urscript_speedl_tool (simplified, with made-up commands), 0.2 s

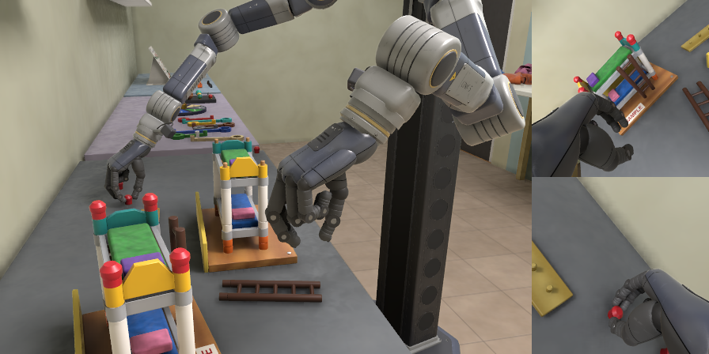R -345 403 1075, 0 100 0, -85 0 -52, 15, tips 15 33 123, 23 63 125, 6 63 125, -10 40 64, -21 39 58. L 50 241 512, 0 100 0, 99 0 17, 25, tips 15 -27 124, 23 -67 126, 7 -67 125, -10 -40 66, -21 -39 59. Base. Camera 426, 0 32 95, 100 1 0

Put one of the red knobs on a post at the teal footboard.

right: speedl(in_tool([0.005, 0.001, -0.042, 0.00, 0.00, 0.00]), a=5)
right: rq_move(254)
right: set_thumb([0.001, 0.005, 0.006])
right: set_index([-0.001, -0.014, -0.001])
right: set_middle([0.000, -0.012, 0.003])
right: set_ring([0.000, 0.000, -0.010])
right: set_little([-0.002, -0.001, -0.013])
left: speedl(in_tool([0.000, 0.000, 0.000, 0.00, 0.00, 0.00]), a=5)
left: rq_move(188)
left: set_thumb([0.000, 0.000, 0.000])
left: set_index([0.000, 0.000, 0.000])
left: set_middle([0.000, 0.000, 0.000])
left: set_ring([0.000, 0.000, 0.000])
left: set_little([0.000, 0.000, 0.000])
set_base([0.000, 0.000, 0.00])
